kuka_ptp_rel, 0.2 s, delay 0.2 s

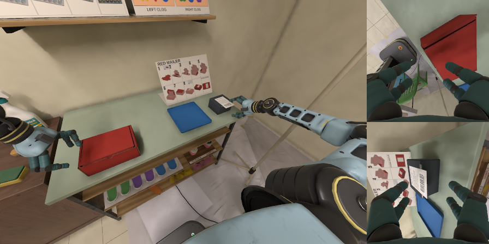R joints 111 102 -128 86 -56 21 -42, 498 -596 92, 83 -1 -56, -56 1 -83, 78, tips 19 -46 132, 19 48 131, -19 48 131, -19 -47 131. L joints 95 52 -88 94 -76 86 11, 507 211 166, 0 -26 -97, 86 -50 13, 59, tips 19 38 120, 19 -37 120, -19 -38 120, -19 38 120. Torso joints 653. Base. Head -29 45. Camera 125 -20 550, 62 -36 -70, -48 -87 1

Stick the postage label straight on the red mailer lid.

R: PTP_REL {A1 -2.61, A2 -1.15, A3 2.02, A4 -0.63, A5 1.47, A6 -0.35, A7 -0.82}
R: GRIP(46.8)
R: SET_thumb({thumb_x 0.0, thumb_y 5.8, thumb_z 0.0})
R: SET_index({index_x 0.0, index_y -6.0, index_z 0.0})
R: SET_middle({middle_x 0.0, middle_y -6.0, middle_z 0.0})
R: SET_ring({ring_x 0.0, ring_y 6.0, ring_z 0.0})
L: PTP_REL {A1 0.03, A2 0.06, A3 0.01, A4 0.13, A5 0.00, A6 0.00, A7 0.07}
